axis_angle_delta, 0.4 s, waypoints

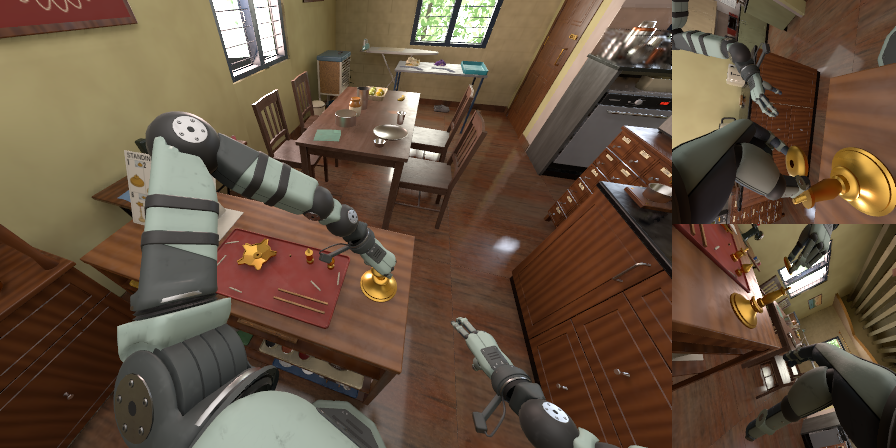R 434 -133 950, 41 9 -91, 62 70 35, 81, tips 12 -10 103, 20 89 104, 6 90 105, -8 34 55. L 457 118 1037, 40 -3 -92, 16 99 4, 24, tips 13 -11 105, 12 -57 106, 5 -38 52, -9 -36 47. Base. Head 33 46. Camera 122 44 1548, 58 37 -72, 54 -84 0

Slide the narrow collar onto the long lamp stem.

right position: 0.1 0.0 0.0; rotation: 0.55 0.81 -0.21 0.1; thumb: 0.0 0.0 0.0; index: 0.0 0.1 0.0; middle: 0.0 0.0 0.0; ring: 0.0 0.0 0.0
left position: 6.6 1.2 1.5; rotation: 0.43 0.41 0.81 1.0; gripper: 0.9; thumb: 0.1 -1.5 -0.2; index: 0.2 1.5 -0.4; middle: 0.0 0.0 0.0; ring: 0.0 0.0 0.0
base: 0.0 0.0 0.0
